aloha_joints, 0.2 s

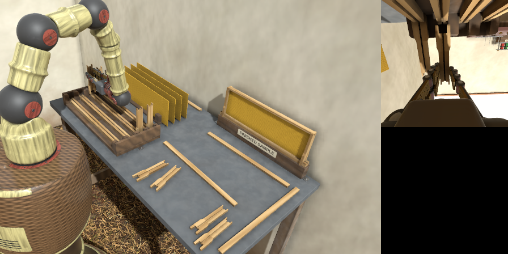R joints 20 29 47 92 107 87 11, 636 65 159, 60 80 0, -80 60 0, 26. Torso joints 265. Base. Camera -699 -638 895, 81 11 -58, 19 -98 8
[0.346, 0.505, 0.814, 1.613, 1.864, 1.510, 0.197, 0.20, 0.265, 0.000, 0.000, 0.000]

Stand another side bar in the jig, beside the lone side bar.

[0.346, 0.499, 0.825, 1.605, 1.863, 1.509, 0.199, 0.11, 0.265, 0.000, 0.000, -0.001]
